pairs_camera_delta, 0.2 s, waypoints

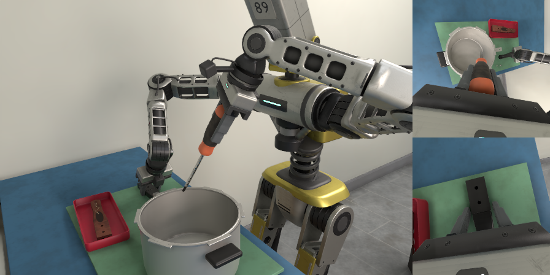R -197 183 1198, -25 67 70, 83 -22 51, 50. L 19 -14 727, -41 77 49, -15 -58 80, 35. Base. Camera 611, -3 -94 -35

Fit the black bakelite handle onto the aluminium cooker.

R: position x=-1 y=+0 z=+0 rotation rx=-0.2 ry=+0.0 rz=+0.1 grip=-20 | L: position x=+0 y=+0 z=+0 rotation rx=+0.0 ry=+0.0 rz=+0.1 grip=-10 | base forward=+0 left=+0 turn_left=+0.0
